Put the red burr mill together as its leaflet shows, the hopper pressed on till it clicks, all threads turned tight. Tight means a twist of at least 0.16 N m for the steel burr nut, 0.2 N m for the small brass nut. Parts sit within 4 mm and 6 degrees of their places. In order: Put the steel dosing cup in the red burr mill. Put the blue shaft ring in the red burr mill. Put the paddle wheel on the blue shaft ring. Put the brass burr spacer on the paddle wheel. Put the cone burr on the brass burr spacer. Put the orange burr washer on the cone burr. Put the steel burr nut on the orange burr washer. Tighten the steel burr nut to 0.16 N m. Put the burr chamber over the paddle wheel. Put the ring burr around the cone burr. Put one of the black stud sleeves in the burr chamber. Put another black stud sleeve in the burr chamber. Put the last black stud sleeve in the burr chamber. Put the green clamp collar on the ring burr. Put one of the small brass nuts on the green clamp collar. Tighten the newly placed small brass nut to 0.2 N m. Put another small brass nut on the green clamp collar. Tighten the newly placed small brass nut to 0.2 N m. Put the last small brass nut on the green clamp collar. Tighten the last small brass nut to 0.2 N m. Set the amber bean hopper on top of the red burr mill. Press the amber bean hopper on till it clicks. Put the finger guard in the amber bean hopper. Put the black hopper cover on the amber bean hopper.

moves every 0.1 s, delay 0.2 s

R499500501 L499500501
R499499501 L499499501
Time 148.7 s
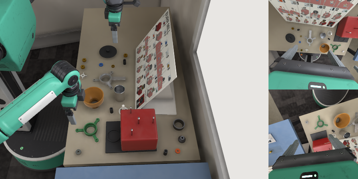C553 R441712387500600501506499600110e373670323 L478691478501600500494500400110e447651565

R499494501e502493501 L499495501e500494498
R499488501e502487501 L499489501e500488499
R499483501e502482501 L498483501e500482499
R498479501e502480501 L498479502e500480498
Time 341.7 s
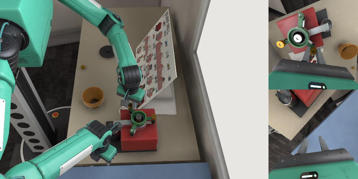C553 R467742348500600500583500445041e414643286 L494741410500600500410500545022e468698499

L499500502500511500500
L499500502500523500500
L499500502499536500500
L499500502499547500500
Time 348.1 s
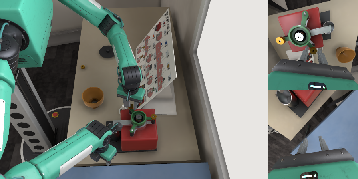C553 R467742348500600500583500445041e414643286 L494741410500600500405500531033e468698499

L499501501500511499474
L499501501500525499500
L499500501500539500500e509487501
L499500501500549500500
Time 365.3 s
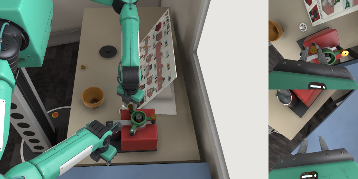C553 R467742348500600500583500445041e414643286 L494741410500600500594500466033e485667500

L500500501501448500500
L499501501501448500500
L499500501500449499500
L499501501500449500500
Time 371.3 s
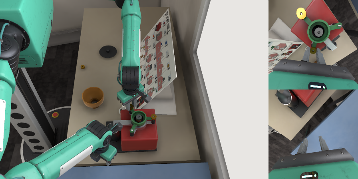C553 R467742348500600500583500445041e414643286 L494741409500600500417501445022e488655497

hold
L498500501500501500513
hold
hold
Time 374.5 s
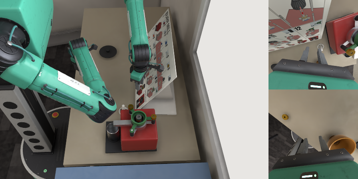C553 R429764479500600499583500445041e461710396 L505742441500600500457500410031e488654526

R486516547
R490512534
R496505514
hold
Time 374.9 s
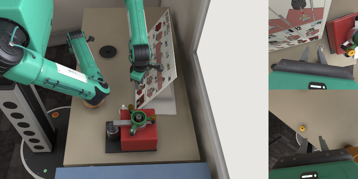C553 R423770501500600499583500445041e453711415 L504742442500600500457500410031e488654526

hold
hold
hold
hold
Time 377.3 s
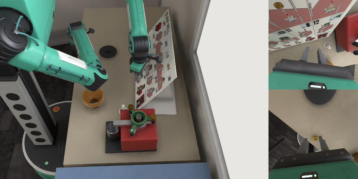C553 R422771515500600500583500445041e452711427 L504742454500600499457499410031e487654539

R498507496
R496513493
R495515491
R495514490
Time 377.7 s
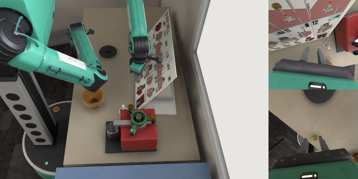C553 R422773513500600500583500445041e452712426 L504742454500600500457500410031e487654539

R496514491
R497515492
R498515494
R498515498
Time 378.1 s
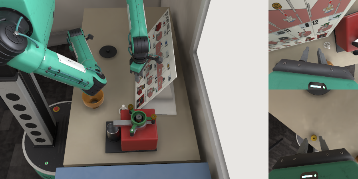C553 R420779510500600500583500445041e451714423 L504742454500600500457500410031e487654539

R498513500
R499511500
hold
hold
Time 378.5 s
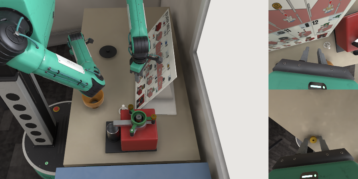C553 R420785509500600500583500445041e449715423 L504742454500600500457500410031e487654539

R500502499
hold
hold
R499501499
R499500499
R499499499
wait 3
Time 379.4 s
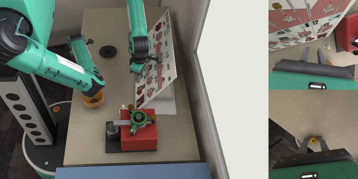C553 R420784509500600500583500445041e449715422 L504742454500600500457500410031e487654539

R500501500500500500472
hold
hold
hold
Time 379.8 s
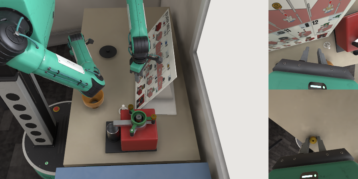C553 R420785509500600500583500445024e449715422 L504742454500600500457500410031e487654539

R499494500
R499483500
R503476493500495500500
R510475480500486500500
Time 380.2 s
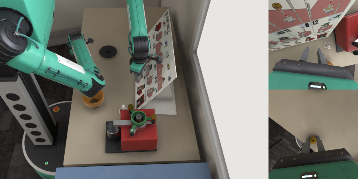C553 R420781509500600500583500445024e450714422 L504742454500600500457500410031e487654539

R517477468500479500500
R522480460500475500500
R523483457500474500500
R524484456499473500500
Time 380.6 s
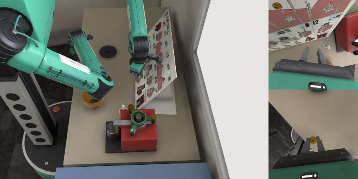C553 R427770497500600501596500471024e463707412 L504742454500600500457500410031e487654539

R524484456499473500500
R524484456499474500500
R524485456499474500500
R525486456499473500500
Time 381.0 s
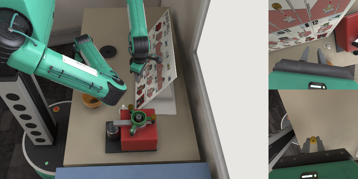C553 R438763478500600500599500511024e476693395 L504742454500600500457500410031e487654539

R525486456500473500500
R524486457500474500500
R524486457499474500500
R525486457499474500500
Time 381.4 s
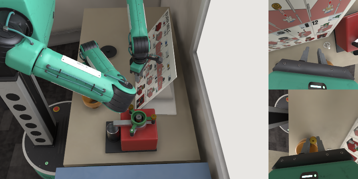C553 R449756459501600501587499549024e484676377 L504742454500600500457500410031e487654539

R525486456499473501500
R525486456499473501500
R525486457500473500500
R525487457500473500500
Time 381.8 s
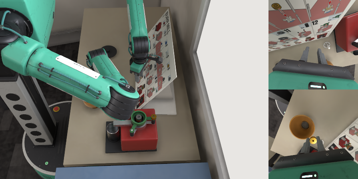C553 R461750440500600500561500579024e484658359 L504742453500600500457500410031e487654539

R525487457499474500500
R526487457499474500500e478472460
R526487458499474500500e470485455
R526487456499473500500e468487458
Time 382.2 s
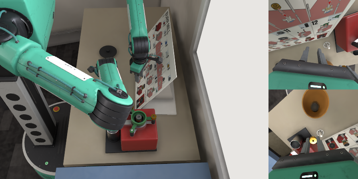C553 R473744421500600500525500597024e477643341 L504742453500600500457500410031e487654539

R525487457500473500500e470483465
R525487458500473500500e469486468
R526487458499473499500e470489472
R526488457499473499500
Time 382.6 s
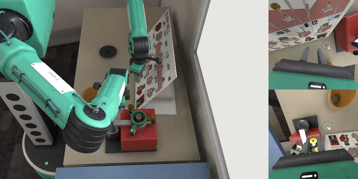C553 R485738402500600501485499599024e463638324 L504742453500600500457500410031e487654539

R524489461499475500500
R520490467499479500500
R513493478499486500500
R505498492499494500500
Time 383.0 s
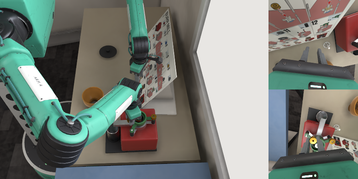C553 R495733385500600501450499587024e452633315 L504742453500600500457500410031e487654539

hold
hold
R499500501
R497504500
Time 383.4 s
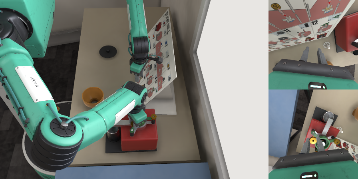C553 R497732382500600500446500584024e452633315 L504742453500600500457500410031e487654539

R493512498
R492516498
R496514499
R498512500
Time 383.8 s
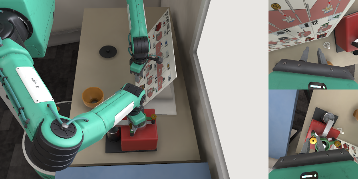C553 R495736381500600500446500584024e451635314 L504742453500600500457500410031e487654539

R499511501
R499509501
R499505501
hold
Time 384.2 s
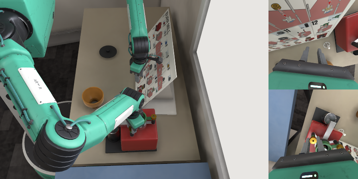C553 R495741381500600500446500584024e453637315 L504742453500600500457500410031e487654539

hold
hold
R498500500500511500500e501499501
R498500500500523500500
R498500500500536500500
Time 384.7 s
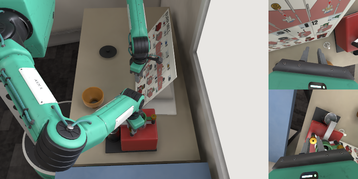C553 R495741381500600500451500587024e453637315 L504742453500600500457500410031e487654539

R498500500500547500500e499504500
R498500500500551500500
R498500500500552500500
R498500500500553500500e498504499
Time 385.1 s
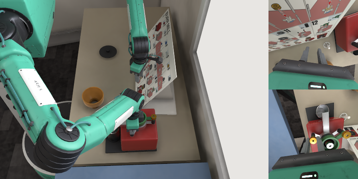C553 R495741381500600500513500599024e451639314 L504742453500600500457500410031e487654539

R498500500500553499500
R498500500500553499500
R498500500500553500500
R498500501500553500500e500502500
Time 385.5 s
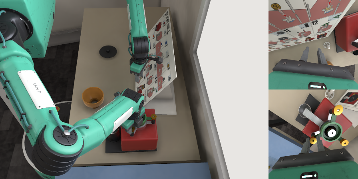C553 R495741381500600500580500561024e450641313 L504742453500600500457500410031e487654539

R498500501500552500500
R498500501500552500500
R498500501500552500500
R498500500500553500500e499503500
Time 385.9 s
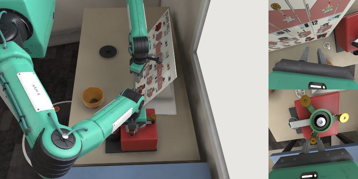C553 R495741381500600500599500487024e449643313 L504742453500600500457500410031e487654539

R499500501500552499500
R499500501500553499500
R499500501500552500500
R499500500500552500500e500503501
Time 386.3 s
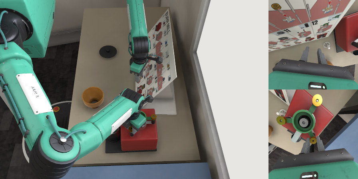C553 R495741381500600501560500420024e447645312 L504742453500600500457500410031e487654539

R499500500499552499500
R499500500499552500500
R499500500500552500500
R499500500500552499500e500503501
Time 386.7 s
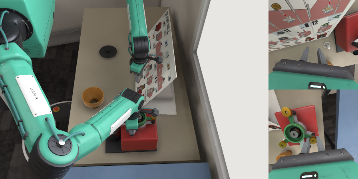C553 R495741382500600500485500401024e446648312 L504742453500600500457500410031e487654539

R499500500499552500500
R499500500500551500500
R499500500500552499500
R499500500499553500500e501502501
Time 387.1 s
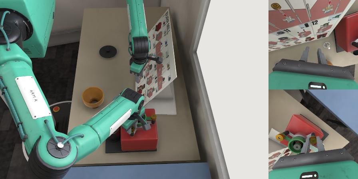C553 R495741382500600501420500440024e445650312 L504742453500600500457500410031e487654539

R499500500500551500500
R499500500500540499500
R499500500499527500510
R499500500499506500509
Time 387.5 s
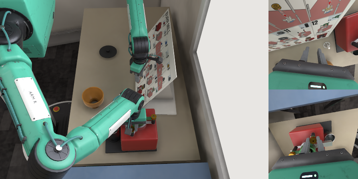C553 R495741382500600501400500507024e444651311 L504742453500600500457500410031e487654539

R499500501500483500500
R499500501500464500500e504494501
R499500501500453500500
R499500501500449500500
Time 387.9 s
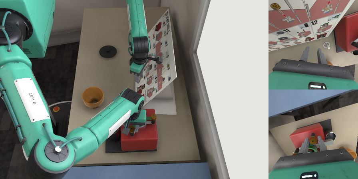C553 R495741381500600500401500489033e445651311 L504742453500600500457500410031e487654539

R499500501500448500500e505493502
R499500501500448500500
R499499501500448500500
R499500501500448500500
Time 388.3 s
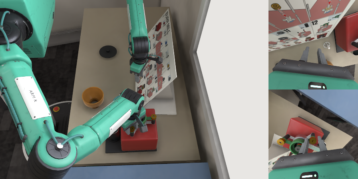C553 R495741381500600500437500422033e446648312 L504742453500600500457500410031e487654539

R499500501500449500500e504495502
R499500501500448500500
R499500501500449500500
R499500501500448500500e505493502
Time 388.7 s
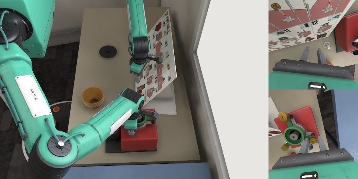C553 R495741381500600500510500401033e447647312 L504742453500600500457500410031e487654539

R499500501500448500500
R499499501500448500500
R499500501500448500500
R499500500500448500500e504493502
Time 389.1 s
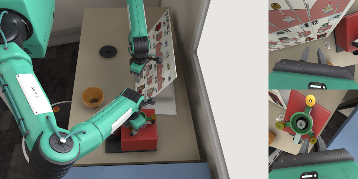C553 R495741381500600500577500436033e448645313 L504742453500600500457500410031e487654539

R499500500500448500500
R499500501500448500500
R499500501500448500500
R499499501500448500500e505493503
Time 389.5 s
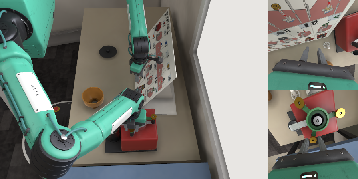C553 R495741381500600500599500510033e449643313 L504742453500600500457500410031e487654539

R499500501500449500500
R499500501500448500500
R499500501499449500500e505494503
R499500501499448500500
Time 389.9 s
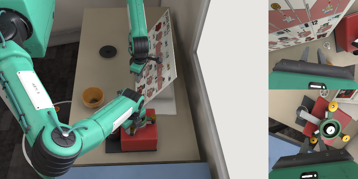C553 R495741381500600501563499577033e450640313 L504742453500600500457500410031e487654539

R499500501500448500500
R499500501500448500500e504493502
R499499501500450500500
R499499501499459500500
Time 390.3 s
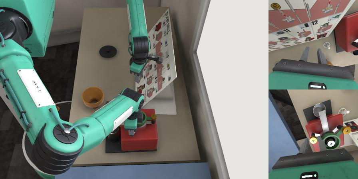C553 R495741381500600500490500599033e451638314 L504742453500600500457500410031e487654539

R499500501499471500500
R499500501500484500500
hold
hold
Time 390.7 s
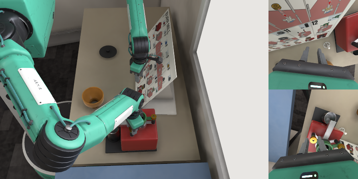C553 R495740381500600500446500584033e452637315 L504742453500600500457500410031e487654539

hold
hold
hold
R499500502
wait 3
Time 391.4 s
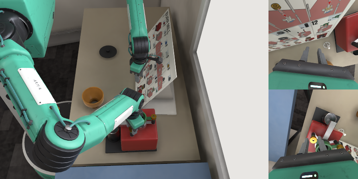C553 R495740381500600500446500584033e452637315 L504742453500600500457500410031e487654539

R499500501500511500475
R499500501500525500500e501501501
R499501501500539500500
R498501501500549500500
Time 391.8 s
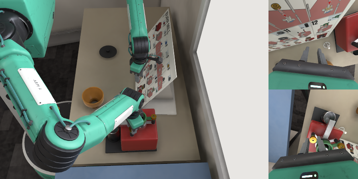C553 R495740381500600500462500592024e452637315 L504742453500600500457500410031e487654539

R498501501500553500500e499502499
R498501501500554500500
R498501501500554500500
R498501501500555500500
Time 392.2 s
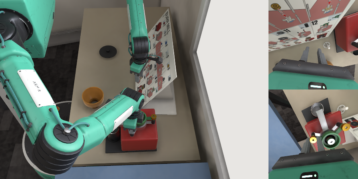C553 R495740381500600500536500593024e451639314 L504742453500600500457500410031e487655539

R498501501500554500500e499505500
R499501502500555500500
R499501502500555500500
R499501502500554500500e499505500
